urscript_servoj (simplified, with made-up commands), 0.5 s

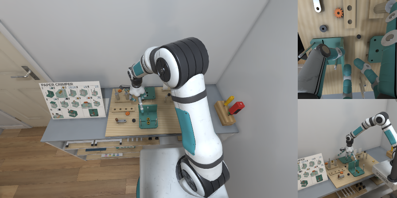R joints -26 32 105 1 40 82, 545 239 196, 5 3 -100, 55 -83 0, 28, tips 0 -22 147, 106 -35 135, 13 18 147, -13 18 147, -113 -37 129. Torso joints 768. Base. Camera 16 185 905, 59 -3 -81, -5 -100 0
servoj([-0.4537, 0.5509, 1.8321, 0.0091, 0.7004, 1.4308])
rq_move(210)
set_thumb([0.000, -0.022, 0.147])
set_index([0.106, -0.035, 0.135])
set_middle([0.013, 0.018, 0.147])
set_ring([-0.013, 0.018, 0.147])
set_little([-0.113, -0.037, 0.129])
set_torso([0.768])
set_base([0.000, 0.000, 0.0000])

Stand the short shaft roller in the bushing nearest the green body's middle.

servoj([-0.5013, 0.8796, 1.2281, 0.0022, 1.0222, 1.5486])
rq_move(211)
set_index([0.109, -0.036, 0.132])
set_ring([-0.013, 0.017, 0.147])
set_little([-0.112, -0.036, 0.130])
set_base([0.000, 0.000, 0.0003])
